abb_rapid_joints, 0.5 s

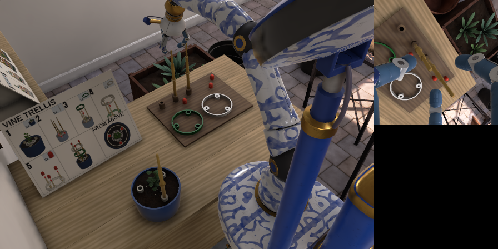R joints 17 41 24 56 -18 66 69, 708 -59 303, 32 -3 -95, 39 -91 16, 56, tips 0 -36 147, 31 18 147, -31 18 147. Torso joints 592. Base. Camera -258 543 1101, 56 -38 -74, -60 -80 -5
MoveAbsJ [17.0,41.3,23.9,56.2,-18.2,66.4,68.7], vmax, fine, tool0;
g_MoveTo 55.6;
Set_thumb [0.0,-35.9,146.5];
Set_index [31.2,18.2,146.6];
Set_middle [-30.9,17.5,146.9];
Set_torso [592.1];
Set_base [0.0,0.0,0.0];

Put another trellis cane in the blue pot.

MoveAbsJ [16.2,44.7,22.6,57.9,-18.4,64.8,69.2], vmax, fine, tool0;
g_MoveTo 27.8;
Set_thumb [0.0,-21.5,146.5];
Set_index [18.0,10.6,146.7];
Set_middle [-18.1,10.4,146.9];
